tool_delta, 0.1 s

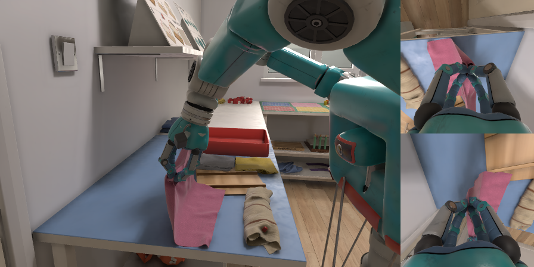R -22 178 754, -34 94 5, 53 23 -82, 0, tips 0 -4 123, 8 0 126, 0 8 127, -6 0 125. L -52 227 544, -32 94 5, -78 -24 -57, 3, tips 0 7 119, 8 0 120, 0 -9 120, -8 0 120. Base. Camera 371, 0 24 97, 100 0 0

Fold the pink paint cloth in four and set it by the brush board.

R494494513503498500500t500524483i463500468m500461468r534500470 L495505512498497500497t500488492i477500484m500524483r523500484 B500500500
